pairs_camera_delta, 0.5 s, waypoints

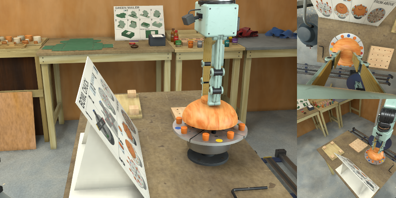R 172 -18 966, 1 94 34, -11 -33 94, 52. Base. Camera 507, -1 -94 -34

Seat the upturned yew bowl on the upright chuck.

position x=+0 y=+5 z=+2 rotation rx=+0.0 ry=+0.0 rz=+0.1 grip=-9 | base forward=+0 left=+0 turn_left=+0.0
